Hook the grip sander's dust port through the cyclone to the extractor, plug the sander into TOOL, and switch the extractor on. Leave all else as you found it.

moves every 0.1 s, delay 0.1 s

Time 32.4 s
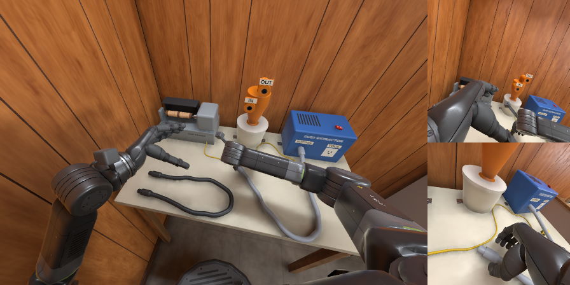C546 R531650359492599513584500554044t515517624i521576626m504575625r488576621l473578609e583600303 L479579325583548529517528406096t515512623i521394624m504394625r487393622l472396602e408623249 E491546

R500515500t500503500i500496499m500499500l500498500
R500508500t501517497i499489498m500495499
Rt500502500i500499500m500499500
R500499499i500503500m500501500
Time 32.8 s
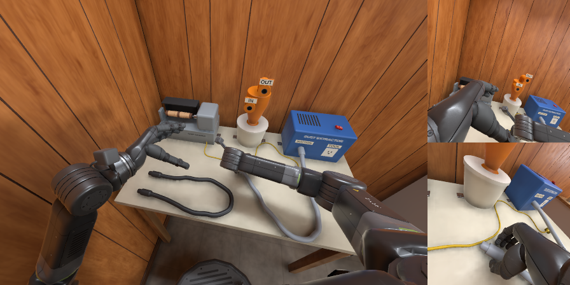C546 R530655359492599513584500554027t515527623i521568625m504571625r488574621l473577609e582601302 L479579325583548529517528406096t515512623i521394624m504394625r487393622l472396602e408623249 E491546

Rt500492502i500506501
hold
hold
R501499501t500506500i500495500m500496500r500495500l500495500
R502499502t500507500
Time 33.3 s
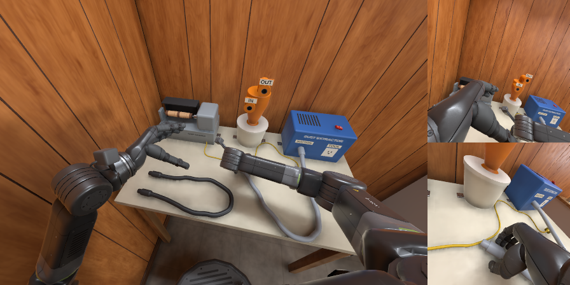C546 R531655359492599513584500554040t515520625i521574625m504574625r488574621l473576609e583601302 L479579325583548529517528406096t515512623i521394624m504394625r487393622l472396602e408623249 E491546

Rt500507500i500495500m500496501r500495500l500495500
Rt500506500i500495500m500496500r500495500l500495500
Rt500505500i500495500m500495500r500495500l500495500
Rt500505500i500494500m500494500r500495500l500495500
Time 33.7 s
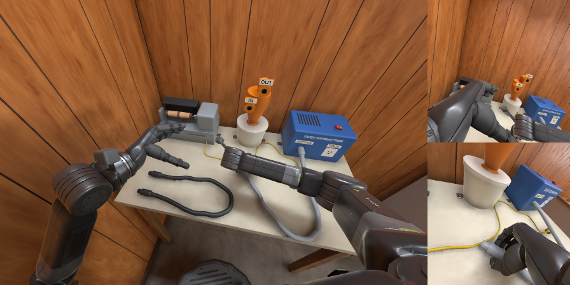C546 R531655359492599513584500554026t515528625i521568626m504569625r488567622l472570609e583601302 L479579325583548529517528406096t515512623i521394624m504394625r487393622l472396602e408623249 E491546

Rt500500499i500500499m500495500r500495500l500495500
R500499500t501514496i500493498m500498499l500496500
Rt503535485i499483494m500493496
Rt507549472i499473489m500488494
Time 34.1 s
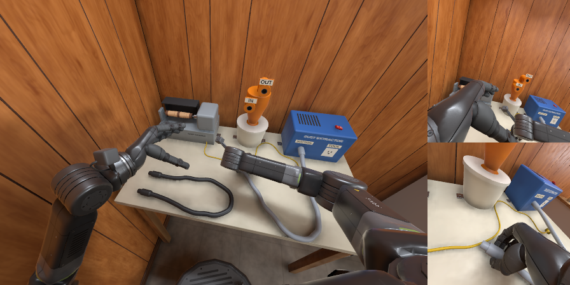C546 R531655359492599513584500554023t516529624i521566625m504566626r488562622l472564609e583601302 L479579325583548529517528406096t515512623i521394624m504394625r487393622l472396602e408623249 E491546

Rt507550469i499470487m500485493
Rt507548470r500498500
Rm501484493r500497500l500499500
Rt507548470i500468486m501483493r500496500l500498500
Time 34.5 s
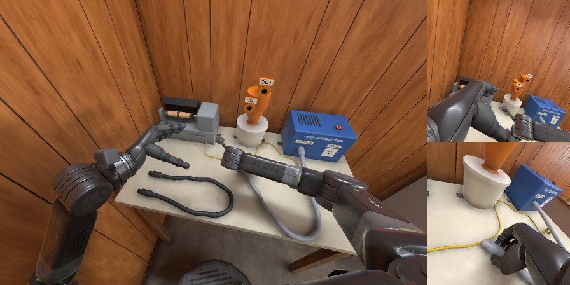C546 R531655359492599513584500554019t516533623i520568626m503567625r487563622l472563609e583601302 L479579325583548529517528406096t515512623i521394624m504394625r487393622l472396602e408623249 E491546

Ri500467486
R500492499
R501483500r501491497l500499500
R502476501500502504500e508490504
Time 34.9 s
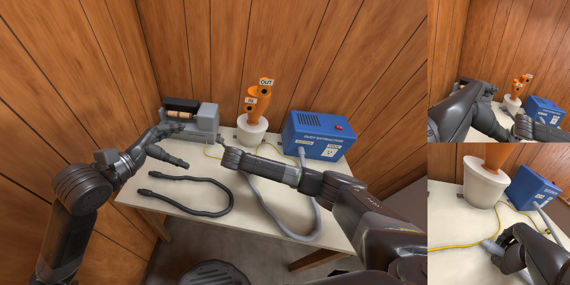C546 R531653359492599513584500554019t517533623i521568626m503567626r487562622l472561609e583600303 L479579325583548529517528406096t515512623i521394624m504394625r487393622l472396602e408623249 E491546

R503473501499504509500
R504473502498505514500
R504474503498506517500
R505475503500506518500
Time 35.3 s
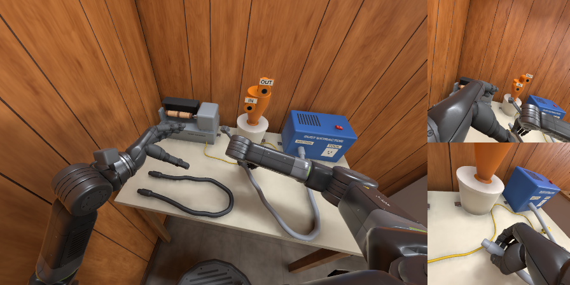C546 R532643360478597512586513549019t517533624i521568626m503567625r487561622l472561609e589597302 L479579325583548529517528406096t515512623i521394624m504394625r487393622l472396602e408623249 E491546

R505474504501506519500
R506474505501506519500
R506472506502506519500e520492490
R507470507502505519500
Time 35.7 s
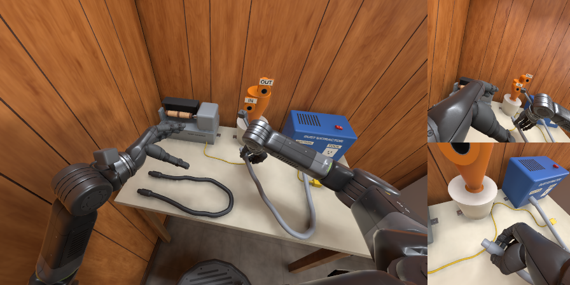C546 R533632363454587516583536542019t517533624i521568626m503567625r487561622l472561609e597595298 L479579325583548529517528406096t515512623i521394624m504394625r487393622l472396602e408623249 E491546

R507468508502505519500
R508465510502505519500
R508460511502504520500
R509457509501504520500
